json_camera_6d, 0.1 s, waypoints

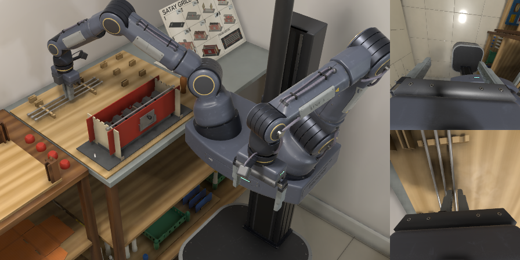R -480 -131 1903, -2 76 65, 77 43 -48, 12. L 152 154 1220, -1 76 65, -77 -42 48, 110. Base. Camera 1178, 2 -76 -64
{"right": {"position": [-0.480, -0.131, 1.903], "rotation": [0.643, -0.488, 0.591, 0.766, 0.425, -0.482], "gripper": 0.012}, "left": {"position": [0.152, 0.154, 1.220], "rotation": [-0.639, 0.489, -0.593, -0.769, -0.422, 0.481], "gripper": 0.110}, "base": [0.000, 0.000, 0.000]}

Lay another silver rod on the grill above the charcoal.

{"right": {"position": [-0.480, -0.120, 1.912], "rotation": [0.640, -0.487, 0.594, 0.768, 0.424, -0.480], "gripper": 0.012}, "left": {"position": [0.152, 0.155, 1.220], "rotation": [-0.639, 0.488, -0.594, -0.769, -0.422, 0.480], "gripper": 0.110}, "base": [0.000, -0.001, -0.001]}
